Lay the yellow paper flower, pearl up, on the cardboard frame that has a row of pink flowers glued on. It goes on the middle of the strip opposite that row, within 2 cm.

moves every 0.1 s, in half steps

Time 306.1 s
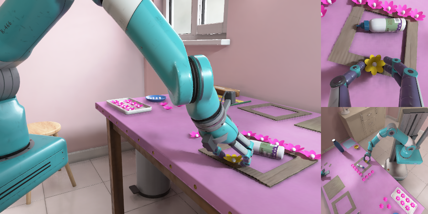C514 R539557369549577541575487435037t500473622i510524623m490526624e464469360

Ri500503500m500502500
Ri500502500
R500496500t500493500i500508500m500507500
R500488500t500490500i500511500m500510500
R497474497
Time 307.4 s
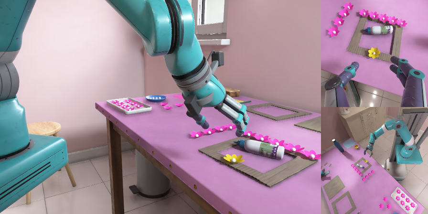C514 R529537361549577540575487435060t500463622i510537623m490537623e451456359

hold
hold
hold
hold
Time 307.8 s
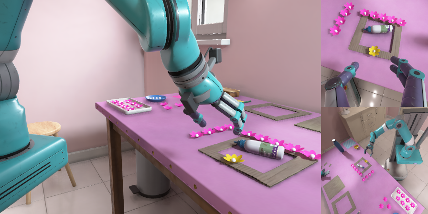C514 R528536361549577541575487435060t500463622i510537623m490537623e450456359

hold
hold
hold
hold
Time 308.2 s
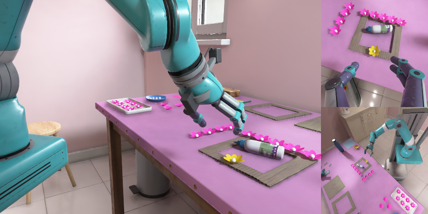C514 R528536361549577541575487435060t500463622i510537623m490537623e450456359

hold
hold
hold
hold
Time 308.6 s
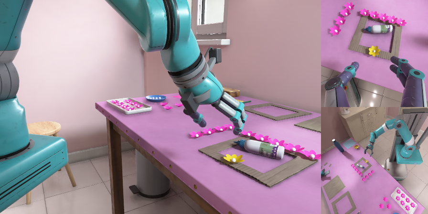C514 R528536361549577541575487435060t500463622i510537623m490537623e450456359

done
